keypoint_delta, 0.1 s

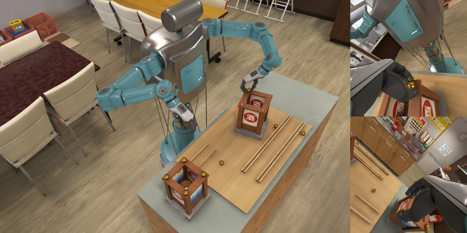R -34 946 822, 0 100 0, 73 0 -68, 46, tips 15 16 124, 21 77 125, 4 77 125. L 329 1047 1167, 1 100 0, 100 0 10, 22, tips 17 -28 124, 24 -65 125, 7 -66 125. Base. Camera 2101, -7 73 68, 100 10 0

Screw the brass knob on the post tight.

R500500501497499502503499496t500500500i500500500m500500500 L500500501499500523500500477t500505500i500496500m500496500 B500500500
